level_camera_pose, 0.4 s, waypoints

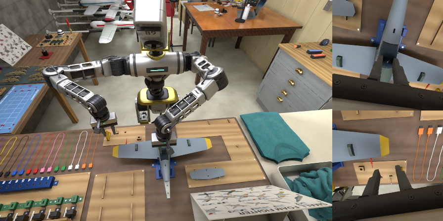R -290 674 483, 0 100 0, -96 0 -28, 36. L -10 709 403, 0 100 0, -99 0 -10, 23. Base. Camera 851, 0 72 69, 100 0 0
R428668371500600500404500472036 L497677351500600500401500490023 B500500500

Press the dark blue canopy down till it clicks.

R428669370500600500404500472036 L502671349500600501400500502022
